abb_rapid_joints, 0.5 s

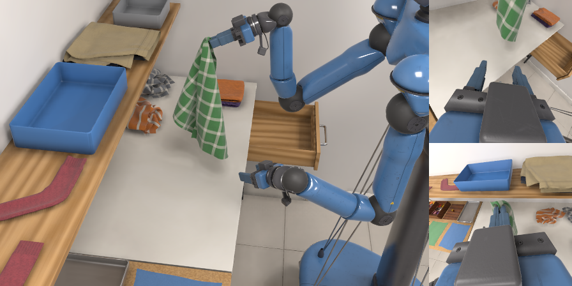R joints -15 48 125 -1 -105 0, 637 -73 1324, 90 22 -37, 24 -97 0, 2. L joints 13 -7 130 49 -86 -47, 483 136 977, 58 -64 -50, -74 -67 0, 59. Torso joints 646. Base. Camera 459 1408 2083, 9 -78 -62, -99 -13 2
T_ROB_R: MoveAbsJ [-14.6,48.3,125.2,-0.6,-105.4,-0.1], vmax, fine, tool0;
T_ROB_R: g_MoveTo 2.4;
T_ROB_L: MoveAbsJ [13.1,-6.5,129.9,49.3,-85.9,-47.2], vmax, fine, tool0;
T_ROB_L: g_MoveTo 58.9;
Set_torso [646.3];
Set_base [0.0,0.0,0.0];

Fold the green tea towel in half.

T_ROB_R: MoveAbsJ [-14.5,48.3,125.3,-0.4,-105.3,0.0], vmax, fine, tool0;
T_ROB_R: g_MoveTo 0.0;
Set_base [0.0,0.2,0.0];
